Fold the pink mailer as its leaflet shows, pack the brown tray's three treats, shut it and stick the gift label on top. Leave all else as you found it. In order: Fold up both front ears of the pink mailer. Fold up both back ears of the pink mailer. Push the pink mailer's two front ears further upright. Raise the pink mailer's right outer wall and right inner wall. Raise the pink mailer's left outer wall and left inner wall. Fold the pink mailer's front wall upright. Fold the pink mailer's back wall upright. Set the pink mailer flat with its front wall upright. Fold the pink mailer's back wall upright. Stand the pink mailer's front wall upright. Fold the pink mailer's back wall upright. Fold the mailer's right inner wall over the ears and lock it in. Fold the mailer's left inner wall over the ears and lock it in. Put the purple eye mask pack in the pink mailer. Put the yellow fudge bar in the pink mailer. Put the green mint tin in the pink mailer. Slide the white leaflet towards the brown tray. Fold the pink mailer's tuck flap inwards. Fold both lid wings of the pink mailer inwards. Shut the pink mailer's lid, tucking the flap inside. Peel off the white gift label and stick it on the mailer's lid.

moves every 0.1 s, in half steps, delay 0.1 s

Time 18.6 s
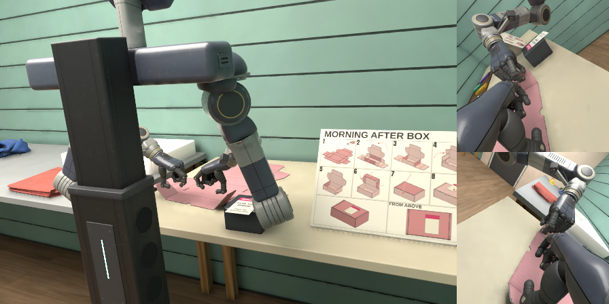C515 R473619573481598510414478546028t516517607i516576607m506544574r490540566l479539560e517603488 L443619589519598490414522546028t516483606i516423607m506456574r490460566l479461560e367596552

R488524504516500528500 L511524492486500471500
R511484495504500505500e502500496 L488484504498500494500
R533444481490500480500e594486513 L467444516510500520500
R544430475485500469500 L458430521516500533500
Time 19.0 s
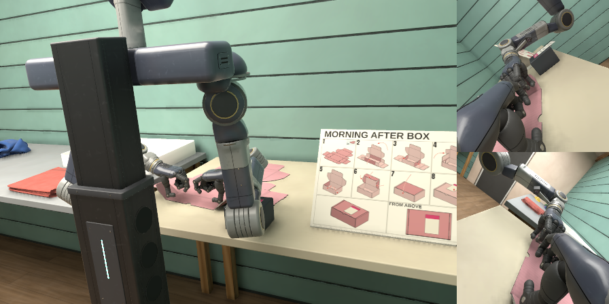C515 R470623574465592518419461543028t516517607i516576607m506544574r490540566l479539560e504605483 L445623587535592482419539543028t516483606i516423607m506456574r490460566l479461560e370598547

R547436480483500470500 L462438526515500531500
R554456510489500481500 L478458551510500520500
R564476543496500491500 L500476577504500509500
R569496561 L512494591e506458582
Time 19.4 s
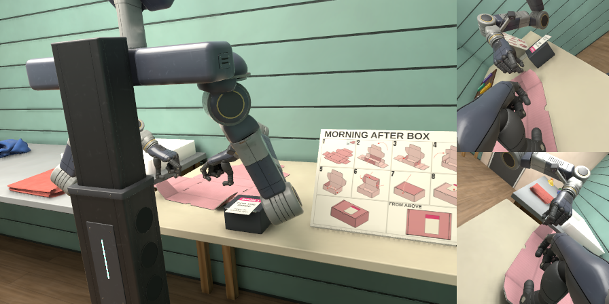C515 R482610571485598508413483546028t516517607i516576607m506544574r490540566l479539560e527599492 L437610595515598492413517546028t516483606i516423607m506456574r490460566l479461560e362590561

R571508562 L513508592503500500500e513460572
R570520558499500498500 L511520589503500500500e522466563
R567526555 L510526585503500500500e529470560
R566532556500500497500 L510532585502500503500e535470558
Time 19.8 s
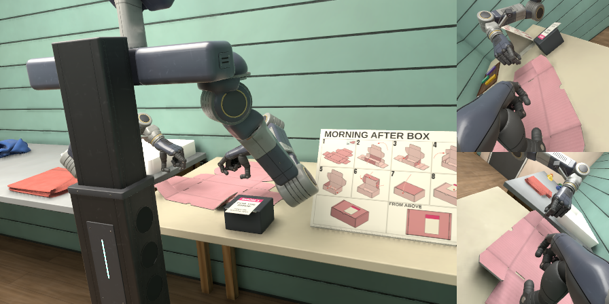C515 R499612587487599506413485546028t516517607i516576607m506544574r490540566l479539560e539590503 L440612618513599492413516546028t516483606i516423607m506456574r490460566l479461560e366580580

R566538556 L510538585e543468555
R565542554500500497500 L510542582e549468553
R562542551 L509542580504500502500
R557538547500502497500 L508538576
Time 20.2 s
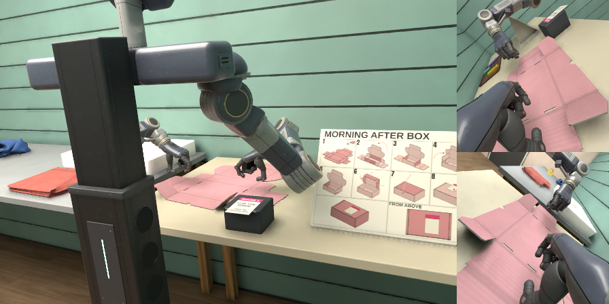C515 R513621599488599506412487546028t516517607i516576607m506544574r490540566l479539560e542584513 L442621637512599492413514547028t516483606i516423607m506456574r490460566l479461560e377573593

R554534543 L507534570
R538526532 L504526549501498502500
R518510514 L503512520
hold
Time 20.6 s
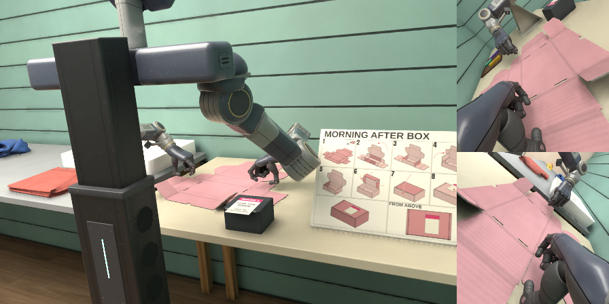C515 R522627607489599506413487547028t516517607i516576607m506544574r490540566l479539560e542580519 L444627650511599493413513547028t516483606i516423607m506456574r490460566l479461560e388567599

hold
L496498495
hold
hold
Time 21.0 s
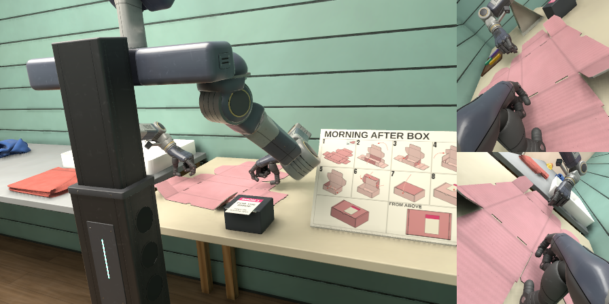C515 R523627608489599506413487547028t516517607i516576607m506544574r490540566l479539560e542580520 L443628650511599494412513546028t516483606i516423607m506456574r490460566l479461560e389567599

R500502497
hold
R500500497
hold
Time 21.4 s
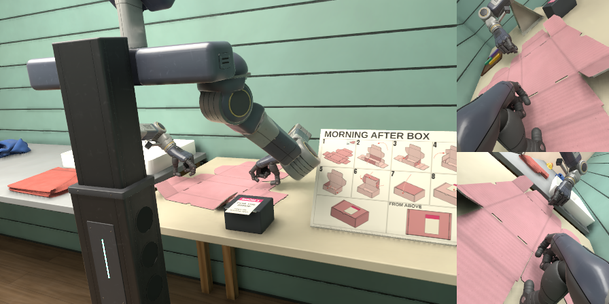C515 R523628608489599506413488547028t516517607i516576607m506544574r490540566l479539560e542580520 L443628650511599494412513546028t516483606i516423607m506456574r490460566l479461560e389567599

hold
R504498502500504500500 L512498513506490495500
R509498506500508500500 L524496532510480490500
R512498506500510500500 L528496539512476486500
R512498506500510500500 L530496537513476488500
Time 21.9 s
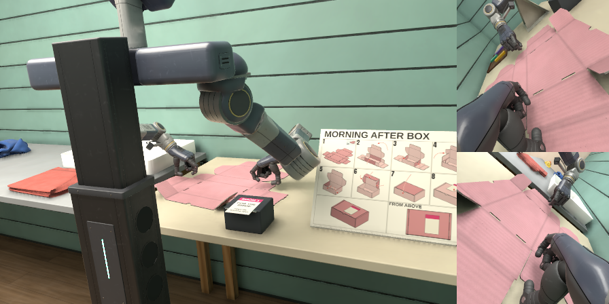C515 R524628609489599506414488550028t516517607i516576607m506544574r490540566l479539560e542580520 L447628655516599500409515538028t516483606i516423607m506456574r490460566l479461560e389568599

R512498506500510500500 L529496536513476488500
R510498507500510500500 L527496537512474486500
R510498507500510500500 L529498536512474486500
R509502506500508500500 L528498534512478489500e508506497
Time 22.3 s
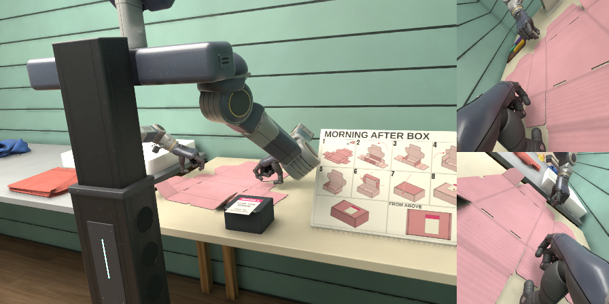C515 R527628611490599507419488557028t516517607i516576607m506544574r490540566l479539560e542580520 L454627664524596512405521522028t516483606i516423607m506456574r490460566l479461560e390572597

R504512502500506500500 L519510519508486494500e510502500
R498522501 L510522503
R494528502 L505528494502500499500
R494526502 L504526492
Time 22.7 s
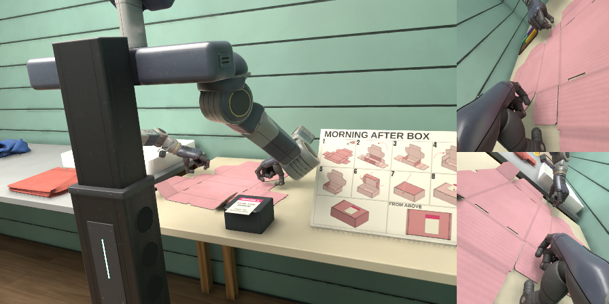C515 R528631612490599507421488560028t516517607i516576607m506544574r490540566l479539560e541581521 L458630668527595519404524515028t516483606i516423607m506456574r490460566l479461560e392572596

R491516504 L507514490
R489506505 L511508487
R486506508 L515506487
R484504509 L515504487
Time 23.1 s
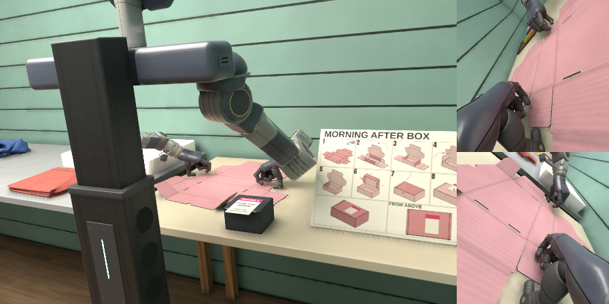C515 R526633613490599507421488560029t516517607i516576607m506544574r490540566l479539560e540580522 L459632667527594519404524515028t515482606i516423607m506456574r490460566l479461560e393573596

R489496505e504494505 L509496488t502501500
R490486503 L507486490t503500500
R488468504t500503499 L510468490t504499500
R482452506t499503499 L515452487
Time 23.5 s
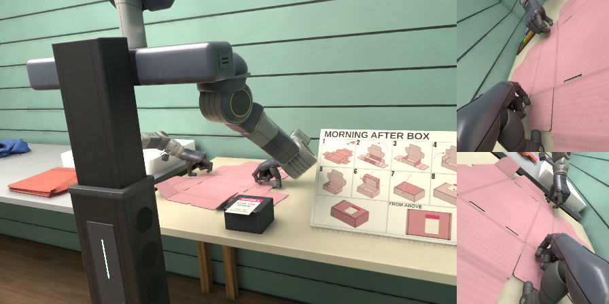C515 R525632614491599506421489560031t517514608i516576607m506544574r490540566l479539560e541579522 L460631666527594519404524515030t514485607i516423607m506456574r490460566l479461560e390574595

R471444514t499504498 L527444475t504497499
R459442522t499505498 L538444467t505497498
R443452537t499506497 L554456455t505496498e492500499
R432470545t499506497 L565472450t506496498
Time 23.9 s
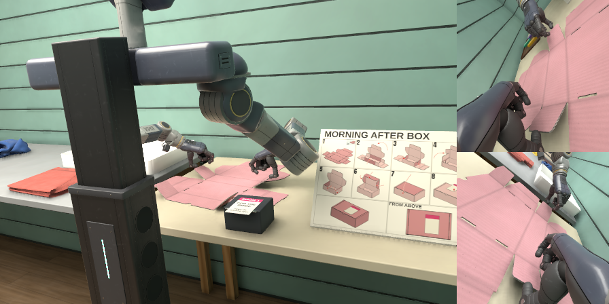C515 R521619618491599507421488560031t516514607i516576607m506544574r490540566l479539560e542575526 L465618663527594520404524515029t514484607i516423607m506456574r490460566l479461560e387573595

R428496548502498506500t499505498 L570498446495502494500t506498499
R436520545507498512500 L562520452495502486500t506501500
R454540532514500519500t500498501 L543540461496506478500t504504501
R469552518520500527500t500495501 L529544471498508467500t502504501
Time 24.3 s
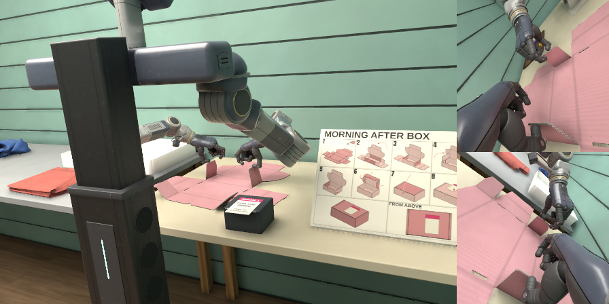C515 R508616627487599510421484559022t515523604i516576607m506544574r490540566l479539560e537574533 L477616654531593518405528516025t518480605i516423607m506456574r490460566l479461560e388577593

R478536511522500531500t500497501 L518538474497508462500t500503501
R488522501522500526500t501497501 L509524481498506467500
R507484490506500505500t501497501e512500489 L490482503500502493500t498502500
R528444477487500482500t501497501e542476489 L472442523503496520500t498501500e470464530
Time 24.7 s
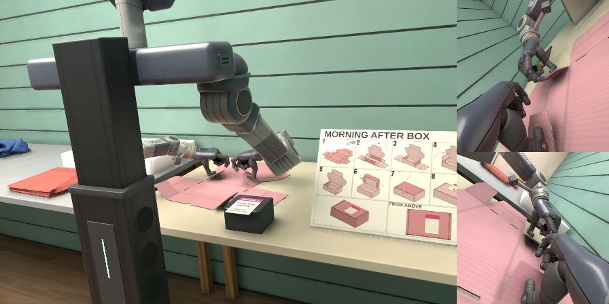C515 R503625630467591524427459554027t516518606i516576607m506544574r490540566l479539560e532581530 L482624649554583514416551520029t519484607i516423607m506456574r490460566l479461560e392585587

R540426470479500471500e549460496 L462426533503492535500t498501500
R536434461480500473500t500499500e542462496 L456436525503494535500t498500500
R509452438487500482500t500501500e534492468 L446452495501504524500t498499500
R479468414494500492500e523524441 L436470460495516516500
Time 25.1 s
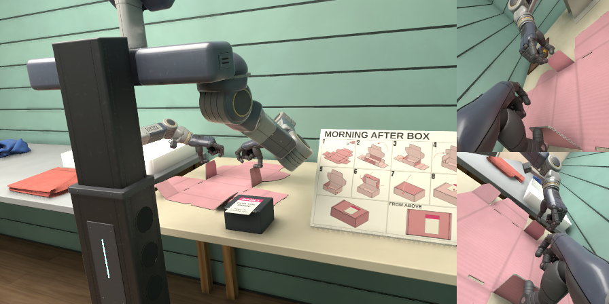C515 R511611623485598512421481558030t516516607i516576607m506544574r490540566l479539560e542576526 L473610655533593517406530518029t517484607i516423607m506456574r490460566l479461560e383574593

R463480398496500498500 L429482443494522512500
R461486397496500498500 L427486442494524512500
R463496398 L427494442494524512500
R462506401e483542426 L429500443492524513500
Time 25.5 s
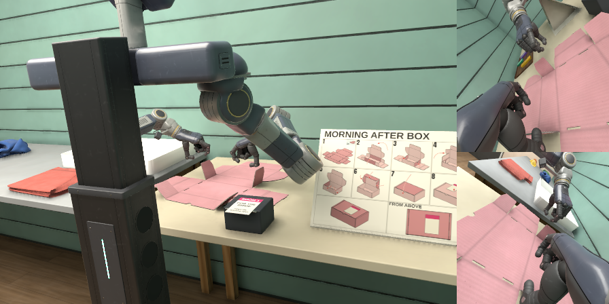C515 R503607601488599509421485559028t516517607i516576607m506544574r490540566l479539560e542586509 L457607643526596509408522531028t516483607i516423607m506456574r490460566l479461560e374574590

R462514401499498498500 L429506443491524512500
R464520400498498497500 L429512440493524510500e464498482
R464528400496500498500 L429518440493524510500
R465532409496500498500 L431522444493524510500
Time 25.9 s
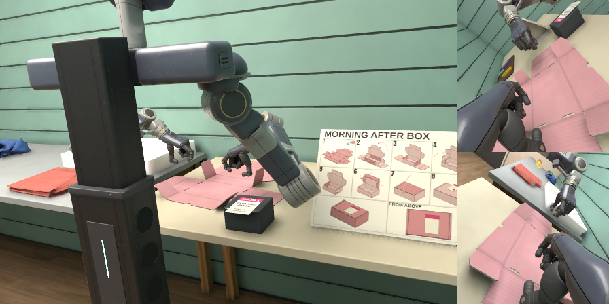C515 R496611580490599508421487559028t516517607i516576607m506544574r490540566l479539560e532596491 L441609631518598500413516546028t516483607i516423607m506456574r490460566l479461560e365575585

R477520445 L434528444491524512500
R493508480 L439528448494522512500
L462518468
R502502499 L489506488497504502500
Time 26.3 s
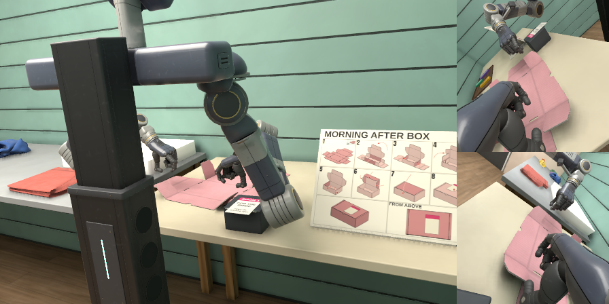C515 R492614570491599507421488560028t516517607i516576607m506544574r490540566l479539560e525600485 L427614620510599494420512559028t516483607i516423607m506456574r490460566l479461560e361577579

hold
L502498499
R500502497 L500502500
R499514498 L500516497e498498501
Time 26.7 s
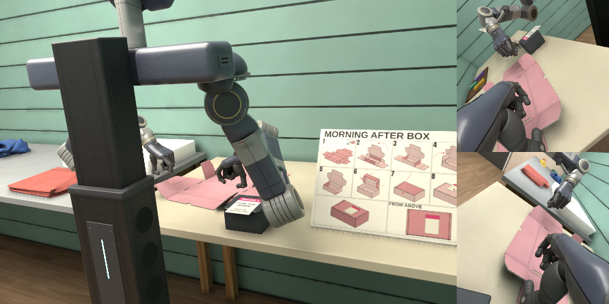C515 R492614571490599507421488560028t516517607i516576607m506544574r490540566l479539560e525600485 L427615619510599492420513559028t516483607i516423607m506456574r490460566l479461560e361577579

R499528498 L500530497
R499536498 L500536500
R498534497e481506487 L502536499
R493524500e490502493 L505524494
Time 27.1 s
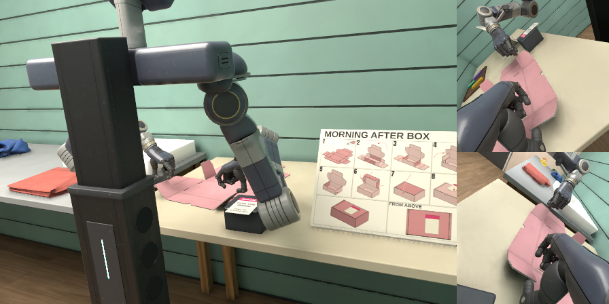C515 R492621571490599507421488560028t516517607i516576607m506544574r490540566l479539560e521601483 L427621619510599492420513559028t516483607i516423607m506456574r490460566l479461560e362578579

R491514504e497502502 L510510490
R489508505e500502507 L512504489
R490504507e502500506 L512504489
R494502505e504498505 L508502491
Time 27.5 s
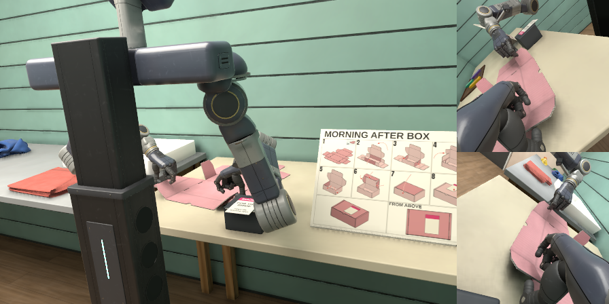C515 R490624572490599507420488559028t516517607i516576607m506544574r490540566l479539560e520602484 L429624618510599492420512559028t516483607i516423607m506456574r490460566l479461560e363580578

R496498501e504500502 L504498495
R499494498e504500502 L502494496
R499492498e505498504 L503490498
R492486503e512496509 L508482491
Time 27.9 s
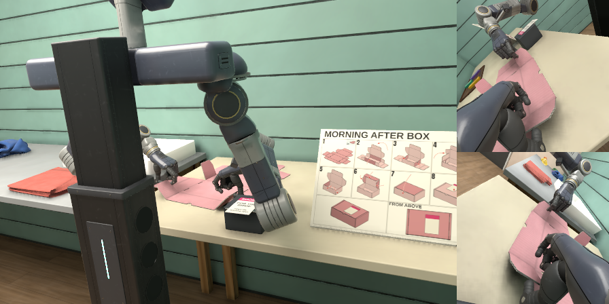C515 R489623573490599507420488559028t516517607i516576607m506544574r490540566l479539560e521601484 L430624617510599492420512559028t516483607i516423607m506456574r490460566l479461560e363580578

R483480510e520494520 L520474483
R466472525e531488539 L537468470
R450470537501500502500e534484557 L554468458
R441484541505500506500 L560482453496502495500
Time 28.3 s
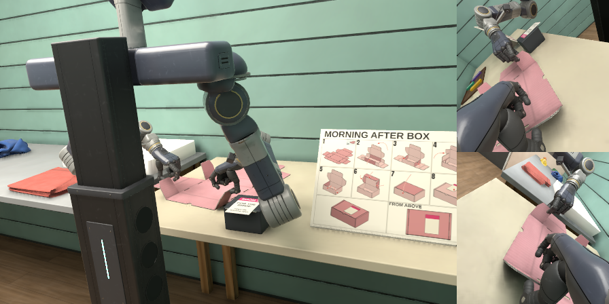C515 R485619576491599507421488560029t516517607i516576607m506544574r490540566l479539560e525600489 L434619614510599492420512559028t516483607i516423607m506456574r490460566l479461560e363580578

R442502540508500511500 L557502456493502490500
R457522529516502518500 L542524466486500481500
R471538519522502526500 L529538476480500473500t500500499
R481540511524500529500t500500499 L520538483480498470500
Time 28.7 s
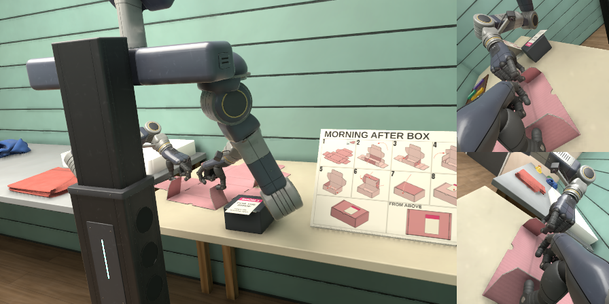C515 R472621585480597515423475558029t516517607i516576607m506544574r490540566l479539560e520602492 L447621604520597484423525558028t516483607i516423607m506456574r490460566l479461560e369587574

R486532508522500526500 L512532486481498471500
R494518505513500518500 L505520494487500482500
hold
Rt499499500 Lt501501500
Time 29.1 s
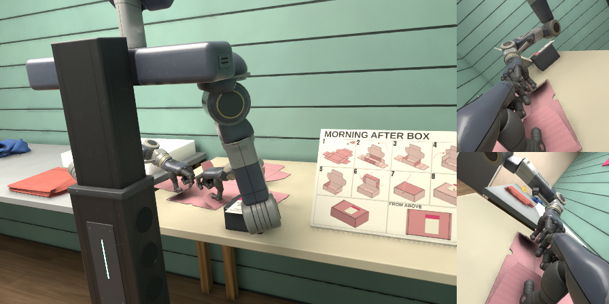C515 R469626587465590526428456554028t516517606i516576607m506544574r490540566l479539560e511604487 L450626602535590473428544554028t516482606i516423607m506456574r490460566l479461560e372590571

hold
R504494495498500497500 L497494500502500503500e492492506
R517466485491500487500 L484466509509500513500t500501500e480478517
R531438475483500477500 L468436521518500524500e470464527
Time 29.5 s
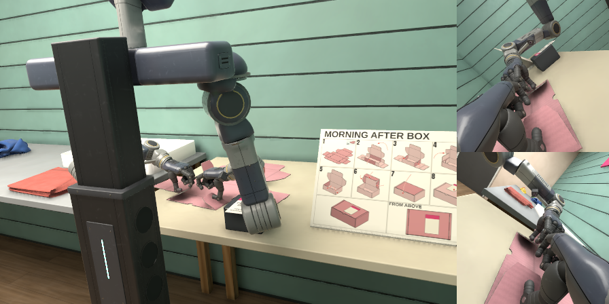C515 R470626587465590525428457554028t516517607i516576607m506544574r490540566l479539560e512604487 L449626602535590474428543554028t517483606i516423607m506456574r490460566l479461560e371589571

R538430467479500471500 L461428528521500529500e469454535
R539438472480502470500 L462436533520500527500e475450541
R531466502488508469500 L480456557513500518500e496450552
R520494535496514468500 L495478581506500508500e521452562
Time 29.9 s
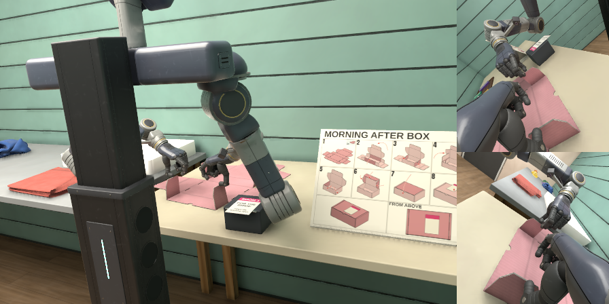C515 R478613581485598513422480559029t516517607i516576607m506544574r490540566l479539560e526599494 L441612609516598487422521559029t516483607i516423607m506456574r490460566l479461560e365580578

R516506548501516467500 L486500589502500503500
R516506548504518468500 L467516584502500503500
R517504540506520468500 L448530571504500502500
R515502531507522470500 L437538559504500502500
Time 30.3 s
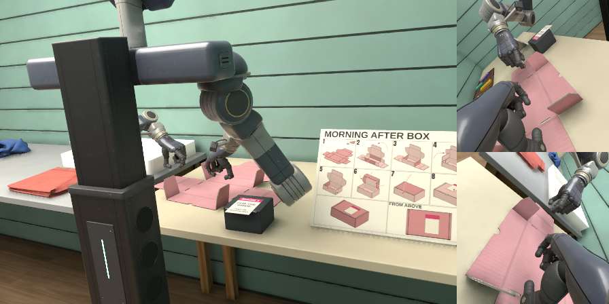C515 R483613590510599511427500568029t516517607i516576607m506544574r490540566l479539560e533593507 L437611628512599490421515559029t516483607i516423607m506456574r490460566l479461560e369571589

R518502521508526474500 L430544549505500504500
R520502510509528478500 L428548543e505480516
R522498493510530483500 L428550540502500503500
R523496478512532486500e489514481 L432546535504500505500
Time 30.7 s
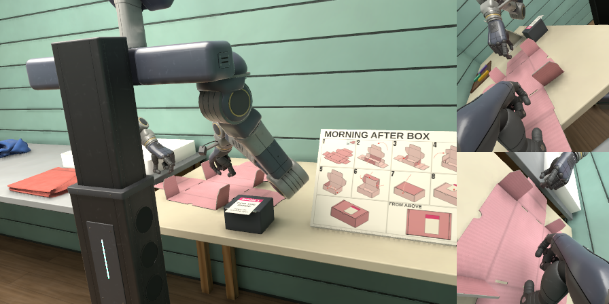C515 R489613596534593513445509583029t515517607i516576607m506544574r490540566l479539560e532592513 L420623641510599492421513559029t516483607i516423607m506456574r490460566l479461560e371567594

R524494462514534492500e485524459 L459528518
R524492448516534498500e475532439 L485508503
R524490438517532503500e464538417
R525490432516530505500e457534405
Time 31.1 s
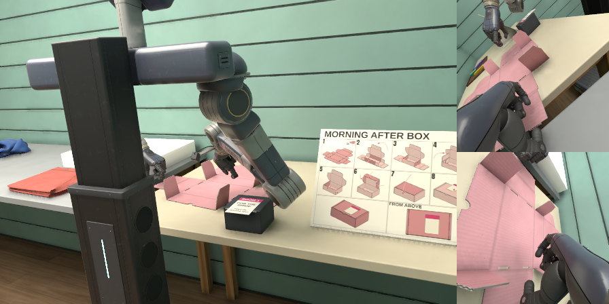C515 R494612587541590513468501595029t515517607i516576607m506544574r490540566l479539560e526598499 L412628645509599493420511560029t516483607i516423607m506456574r490460566l479461560e373566595

R526494441514524509500e470520413
R528500454510518510500
R529504459507514510500
R532508459505510511500
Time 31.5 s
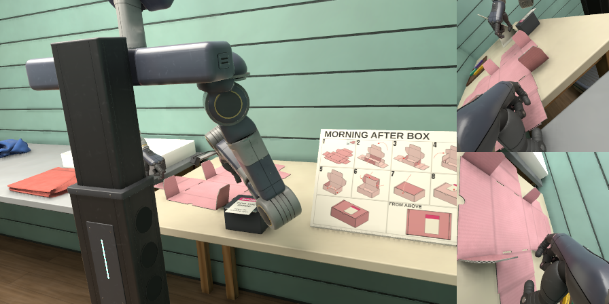C515 R499611576537592516485489598029t516517607i516576607m506544574r490540566l479539560e526599483 L412628645508599494420510560029t516483607i516423607m506456574r490460566l479461560e373566595

R552524457501504522500
R571542455497496530500
R576550464492488533500
R570550481491482532500
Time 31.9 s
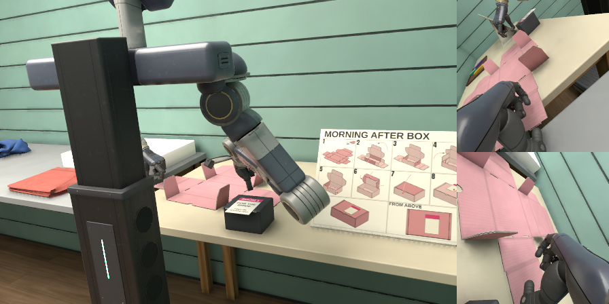C515 R509616568524596516488487598029t516517607i516576607m506544574r490540566l479539560e539588469 L412628645508599494420510560029t516483607i516423607m506456574r490460566l479461560e373566595

R555538494493484525500
R540526500496486518500
R532522499496488515500
R530520497497490512500
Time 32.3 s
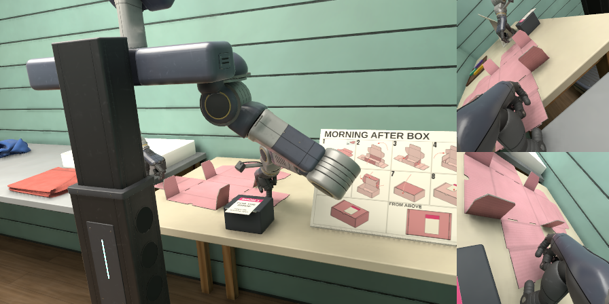C515 R520625566504599512478489597029t516517607i516576607m506544574r490540566l479539560e553571462 L413628645508599494420510560029t516483607i516423607m506456574r490460566l479461560e373566595

R519512499498494507500 L500498497
hold
hold
R498500497
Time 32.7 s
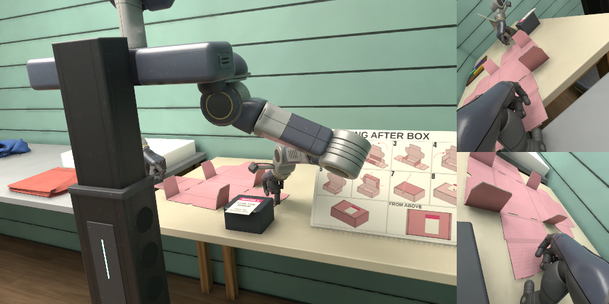C515 R525628566498599510474490596029t515517607i516576607m506544574r490540566l479539560e558563464 L413628645508599494420510560029t516483607i516423607m506456574r490460566l479461560e373566595

R496500501 L504500495
R481500519 L531500477
R467502539 L560500461
R461502548 L573500451
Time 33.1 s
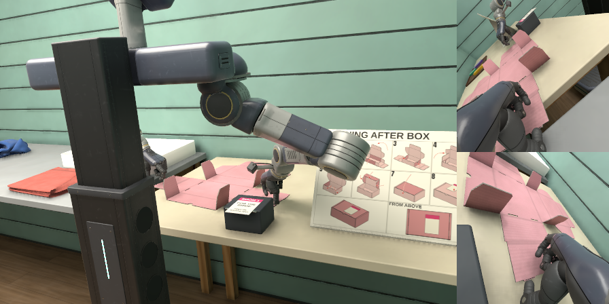C515 R522628569498599510474490596029t515517607i516576607m506544574r490540566l479539560e557567468 L417628642508599494420510560029t516483607i516423607m506456574r490460566l479461560e372569592

R464504546 L572502452e500524483
R472512533 L564508455
R483522517 L554516463
R493524508 L532526476
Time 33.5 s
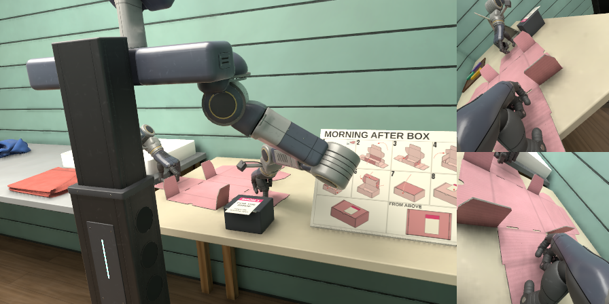C515 R515630577498600510474490596029t515517607i516576607m506544574r490540566l479539560e556573476 L431629633508600494420510560029t516483607i516423607m506456574r490460566l479461560e372573589

R500524500 L513530488
R510514490 L512518489
R523512481t501500500 L521512482
R531512478 L531512478
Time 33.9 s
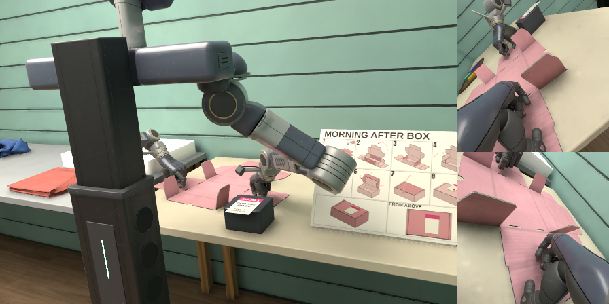C515 R515633577498599510474489596026t516520606i516576607m506544574r490540566l479539560e555574476 L436633630508600495420509559028t516483607i516423607m506456574r490460566l479461560e374577588

R535510477t500496501 L531512475
R534510475t499494501 L531512475
R532506476t499493501 L528508477e503506498
R523488483t498492501 L518488484
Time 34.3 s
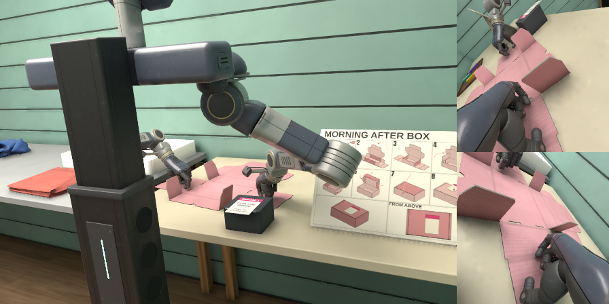C515 R521633574498599510474490596024t517521606i516576607m506544574r490540566l479539560e557570472 L441633626507600495420509559028t516483607i516423607m506456574r490460566l479461560e374578587

R513468488 L502468493
R520468473501498502500t499498500 L471468514
R534482452t500502499 L441484531
R543492444 L428494538
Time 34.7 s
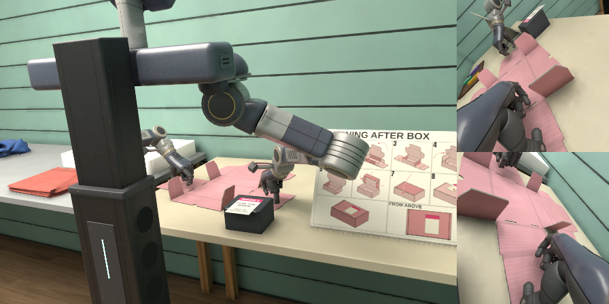C515 R526629570497600510474490596031t515514607i516576607m506544574r490540566l479539560e560563468 L442629626508600494420510560028t516483607i516423607m506456574r490460566l479461560e373577587

R544496448 L430496539e488474511
R528500467500498500500 L429498542500498500500e489472515
L434498539e495476516
L459498522
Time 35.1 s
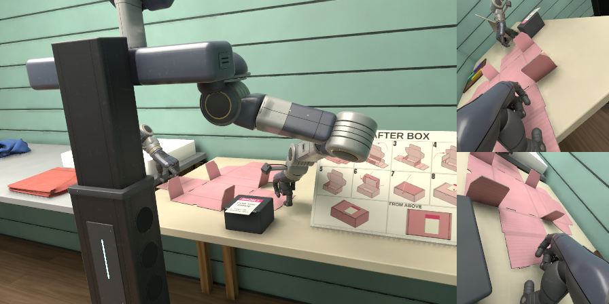C515 R534628560497599510473490596029t516517607i516576607m506544574r490540566l479539560e561551460 L424628636509599494420511559028t516483607i516423607m506456574r490460566l479461560e370571590

R500498500 L488498507
hold
hold
hold
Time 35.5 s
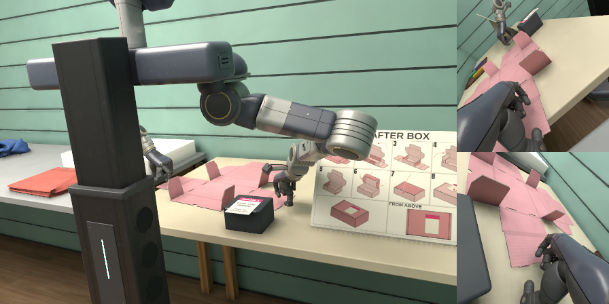C515 R534628560497599510473490596029t516517607i516576607m506544574r490540566l479539560e561551460 L421628638509599494420511559029t516483607i516423607m506456574r490460566l479461560e370571590

hold
R497500500
R494498499
R496498498
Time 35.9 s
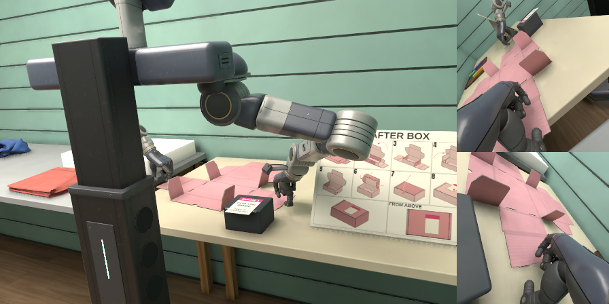C515 R534628560497599510473490596029t516517607i516576607m506544574r490540566l479539560e561551460 L421628638508599494420510559029t516483607i516423607m506456574r490460566l479461560e370571590

hold
hold
R496500501 L502500513500486500500
R492500503 L507500527500470500500
R491498504 L509498533500466500500
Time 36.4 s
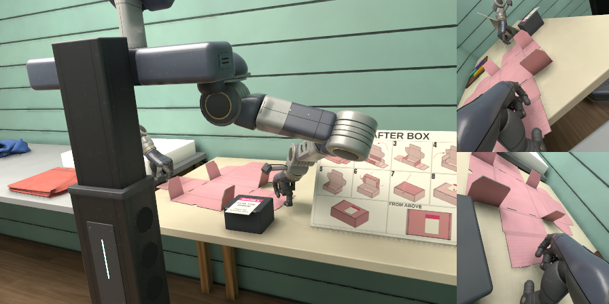C515 R533628560497599510473490596029t516517607i516576607m506544574r490540566l479539560e561552460 L421628639508599494418510556029t516483607i516423607m506456574r490460566l479461560e370571590

R491498504 L509498533500466500500
R491500504 L509498533502466499500
R492500506 L509500533502466499500
R492498506 L509498533500466500500
